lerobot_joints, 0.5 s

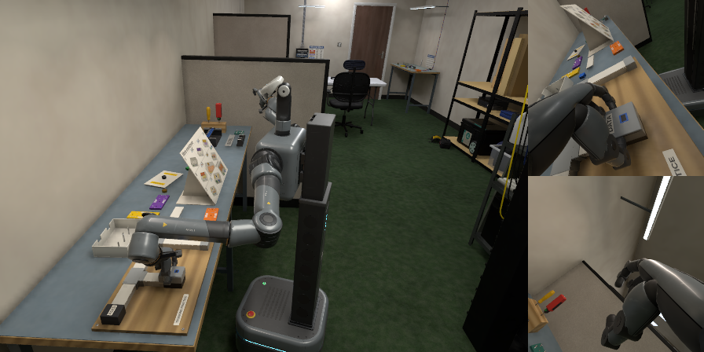R joints -30 48 53 132 4 -50 37, 370 -652 1194, 50 -72 -48, 48 -23 85, 31, tips 17 14 108, 27 79 110, 6 44 75, -13 40 67. L joints -37 67 44 93 113 -101 -78, 266 579 869, -13 -6 -99, -42 91 0, 27, tips 18 -17 109, 27 -76 109, 6 -45 63, -14 -42 57. Torso joints 580. Base. Camera -262 1305 1626, 26 -87 -42, -96 -29 2
{"right_j1.pos": -30.1, "right_j2.pos": 48.0, "right_j3.pos": 53.1, "right_j4.pos": 131.8, "right_j5.pos": 4.3, "right_j6.pos": -49.8, "right_j7.pos": 37.4, "right_grip.pos": 32, "right_thumb_x.pos": 17.2, "right_thumb_y.pos": 13.9, "right_thumb_z.pos": 108.1, "right_index_x.pos": 26.9, "right_index_y.pos": 78.7, "right_index_z.pos": 109.6, "right_middle_x.pos": 5.6, "right_middle_y.pos": 43.6, "right_middle_z.pos": 74.7, "right_ring_x.pos": -13.1, "right_ring_y.pos": 40.2, "right_ring_z.pos": 67.0, "left_j1.pos": -37.0, "left_j2.pos": 67.2, "left_j3.pos": 44.2, "left_j4.pos": 93.3, "left_j5.pos": 113.4, "left_j6.pos": -101.5, "left_j7.pos": -78.1, "left_grip.pos": 28, "left_thumb_x.pos": 18.2, "left_thumb_y.pos": -16.9, "left_thumb_z.pos": 109.2, "left_index_x.pos": 26.6, "left_index_y.pos": -75.8, "left_index_z.pos": 109.3, "left_middle_x.pos": 5.6, "left_middle_y.pos": -45.0, "left_middle_z.pos": 63.2, "left_ring_x.pos": -13.5, "left_ring_y.pos": -42.4, "left_ring_z.pos": 56.8, "t1.pos": 580.4, "forward.pos": 0.0, "left.pos": 0.0, "turn_left.pos": 0.0}

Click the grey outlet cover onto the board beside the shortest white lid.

{"right_j1.pos": -30.1, "right_j2.pos": 47.9, "right_j3.pos": 53.1, "right_j4.pos": 131.8, "right_j5.pos": 4.3, "right_j6.pos": -49.8, "right_j7.pos": 37.4, "right_grip.pos": 32, "right_thumb_x.pos": 17.1, "right_thumb_y.pos": 13.8, "right_thumb_z.pos": 108.1, "right_index_x.pos": 27.3, "right_index_y.pos": 79.2, "right_index_z.pos": 109.8, "right_middle_x.pos": 5.6, "right_middle_y.pos": 43.8, "right_middle_z.pos": 74.5, "right_ring_x.pos": -13.2, "right_ring_y.pos": 40.1, "right_ring_z.pos": 66.9, "left_j1.pos": -36.6, "left_j2.pos": 66.6, "left_j3.pos": 42.7, "left_j4.pos": 93.0, "left_j5.pos": 112.5, "left_j6.pos": -100.6, "left_j7.pos": -79.0, "left_grip.pos": 13, "left_thumb_x.pos": 22.9, "left_thumb_y.pos": -45.0, "left_thumb_z.pos": 98.1, "left_index_x.pos": 24.6, "left_index_y.pos": -49.7, "left_index_z.pos": 95.0, "left_middle_x.pos": 5.6, "left_middle_y.pos": -45.2, "left_middle_z.pos": 63.3, "left_ring_x.pos": -13.3, "left_ring_y.pos": -42.0, "left_ring_z.pos": 57.0, "t1.pos": 580.4, "forward.pos": 0.0, "left.pos": 0.0, "turn_left.pos": 0.0}
